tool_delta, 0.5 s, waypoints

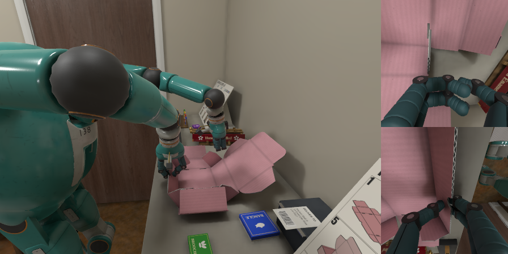R -73 382 598, -2 95 30, -99 1 -10, 0, tips 0 -7 144, 12 5 147, -12 8 147. L 112 365 728, 13 97 21, -16 -18 97, 0, tips 0 31 129, 12 21 97, -12 21 93. Base. Camera 425, -1 33 94, 100 2 0

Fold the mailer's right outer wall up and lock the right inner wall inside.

R502502503499500501500t500521489i500476486m500468478 L499492506501499504500t500501500i500500500m500500501 B500500500
